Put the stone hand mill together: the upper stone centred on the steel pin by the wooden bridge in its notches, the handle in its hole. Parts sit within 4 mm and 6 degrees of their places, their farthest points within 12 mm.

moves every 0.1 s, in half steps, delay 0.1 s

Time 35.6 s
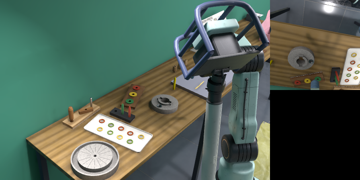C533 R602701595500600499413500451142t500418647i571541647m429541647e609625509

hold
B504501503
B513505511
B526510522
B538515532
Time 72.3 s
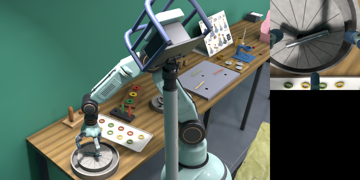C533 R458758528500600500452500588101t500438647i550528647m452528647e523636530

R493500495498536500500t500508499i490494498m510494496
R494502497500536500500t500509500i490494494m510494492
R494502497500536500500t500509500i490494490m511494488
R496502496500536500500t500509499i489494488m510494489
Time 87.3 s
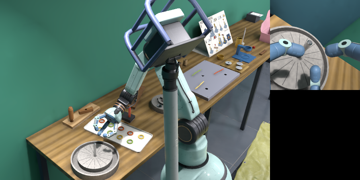C533 R468740532447539425418497557036t500474632i522513632m478513632e531639554

hold
hold
Rm499500501
Rt500494506i506504506m494503506
Rt500479513i521512514m479512514
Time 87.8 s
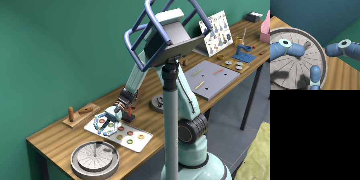C533 R468740532447539425418497557036t500474632i522513632m478513632e532638553

Rt500457515i533519515m467519515
Rt500454509i538522509m462522509
Rt500467501
Rt500483498i518510498m482510498
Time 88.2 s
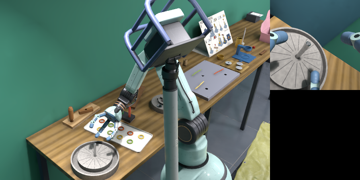C533 R468740532447539425418497557109t500435649i553531649m447531649e532638554

Rt500493498
hold
R500500498502500500500t500505500i496498499m504498499
R498496496512498495500t500516500i490495500m510495500
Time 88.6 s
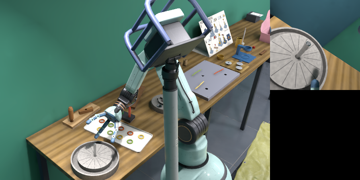C533 R468740532447539425418497557142t500418647i570540647m430540647e532638554

R495494492523496492500t500514500i490495500m509495500
R495492490531496489500t500509499i491495499m509495499
R495492488531494489500t500505499i491495499m509495499
R493492489531494489500t500504500i491494500m509495500
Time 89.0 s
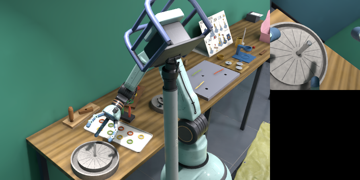C533 R467739531451552430416494554120t500433647i559535647m440535647e537633547

R493492489531494489500t500505500i490494500m510494500
R493492487531492489500t500506500i489494500m511494500
R492496485529492487500t500507500i490494500m510494500
R492498485529492487500t500508500i490494500m510494500
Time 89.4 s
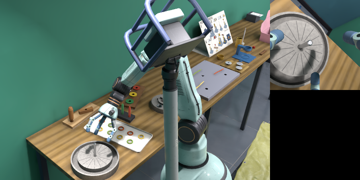C533 R466738529459571442413489548098t500439647i548528647m452528647e543629539

R492498485529492487500t500508500i490494500m510494500
R490498485529492487500t500508500i490494500m510494500
R492502485527492487500t500508500i490494500m510494500
R493502487527490485500t500511500i490494500m510494500
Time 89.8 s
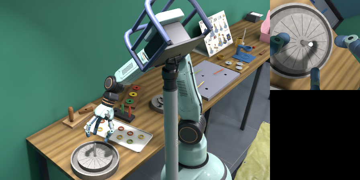C533 R465738526470585458409488539074t500449647i536521647m464521647e546627534

R493502489527490485500t500512500i489494500m511494500
R493504491527490485500t500512500i495497500m509495500
R495504490527490485500t500512500i495497500m505497500
R495504490527490483500t500512500i497498500m503498500
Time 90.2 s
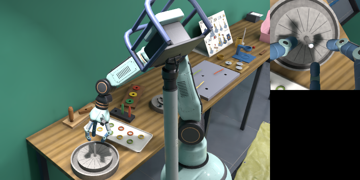C533 R463739524482595474405491530048t500462647i525514647m475514647e543627532

R495504492527490483500t500502500i496498499m504498499
R495504494527490483500t500506498i489493496m511494496
R497502494525490484500t500503499i497498499m503498499
R500502496515494490500t500510497i491495496m509495496
